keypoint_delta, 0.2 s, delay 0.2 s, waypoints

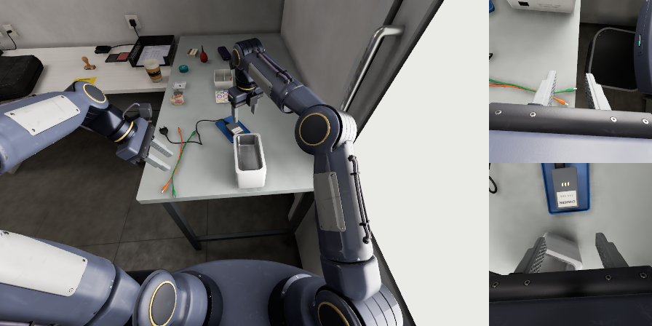R 1 472 588, -4 99 11, 83 -2 56, 70. L -222 444 353, 49 87 3, 6 0 -100, 40. Camera 1423, 0 79 61, 100 0 0

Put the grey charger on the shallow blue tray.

R500500500501500500501500500 L508526510457512476489512465
